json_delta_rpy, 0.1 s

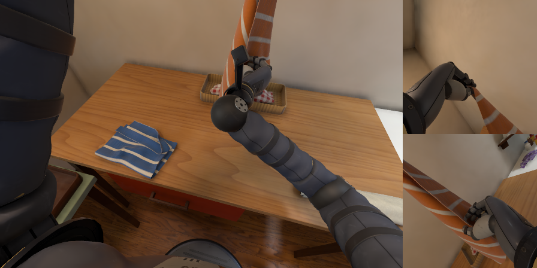R 591 19 1151, 89 43 -14, 43 -90 0, 18, tips 15 31 124, 21 64 125, 4 64 125, -13 64 122, -27 66 110. L 649 13 1482, 66 39 -64, -55 -33 -77, 0, tips 14 -42 125, 22 -52 126, 3 -50 126, -13 -47 122, -28 -49 109. Base. Head 15 52. Camera 123 19 1407, 60 16 -79, 26 -97 0

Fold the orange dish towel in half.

{"right": {"grip": 0.01, "thumb": {"thumb_x": -0.1, "thumb_y": -2.7, "thumb_z": 0.7}, "ring": {"ring_x": 0.0, "ring_y": 1.6, "ring_z": 0.0}, "little": {"little_x": 0.0, "little_y": 1.5, "little_z": 0.0}}}
